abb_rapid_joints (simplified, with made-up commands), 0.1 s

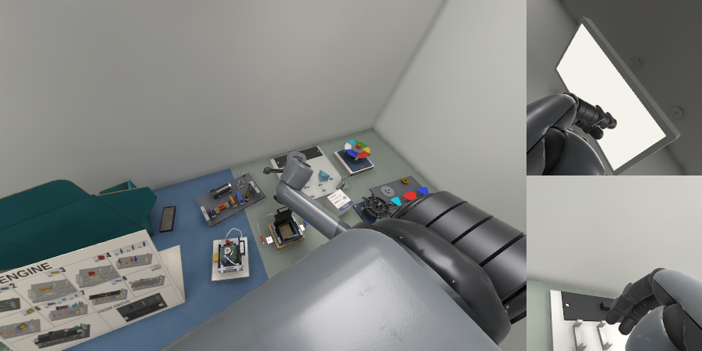R joints -17 25 -15 115 -24 -68 73, 469 -360 965, 18 -8 -98, 69 -70 18, 43, tips 17 17 123, 26 77 124, 6 77 125, -13 41 66. L joints 26 32 40 135 -141 19 -77, 368 298 1714, 26 -60 76, -39 -78 -49, 96, tips 17 13 122, 29 -106 123, 6 -107 125, -18 -107 121. Torso joints 831. Base. Head -30 54. Camera 113 -36 1576, 51 -29 -81, -50 -87 0
T_ROB_R: MoveAbsJ [-16.8,24.7,-14.7,114.7,-23.6,-68.2,72.5], v10, fine, tool0;
T_ROB_R: g_MoveTo 43.4;
T_ROB_R: Set_thumb [17.0,16.7,123.4];
T_ROB_R: Set_index [26.2,76.5,124.4];
T_ROB_R: Set_middle [5.6,76.7,124.6];
T_ROB_R: Set_ring [-13.2,40.7,66.4];
T_ROB_L: MoveAbsJ [26.1,32.1,40.4,134.7,-140.5,18.7,-76.6], v10, fine, tool0;
T_ROB_L: g_MoveTo 96.0;
T_ROB_L: Set_thumb [16.9,12.6,122.0];
T_ROB_L: Set_index [29.1,-106.0,123.5];
T_ROB_L: Set_middle [5.6,-106.9,124.6];
T_ROB_L: Set_ring [-18.0,-107.0,121.0];
Set_torso [831.1];
Set_base [0.0,0.0,0.0];
Set_head [-30.0,54.1];

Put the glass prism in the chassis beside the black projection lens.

T_ROB_R: MoveAbsJ [-17.2,24.9,-9.3,114.2,-20.4,-73.1,73.7], v300, fine, tool0;
T_ROB_R: Set_thumb [17.1,16.8,123.5];
T_ROB_R: Set_index [26.6,76.1,124.5];
T_ROB_R: Set_ring [-13.4,40.8,65.9];
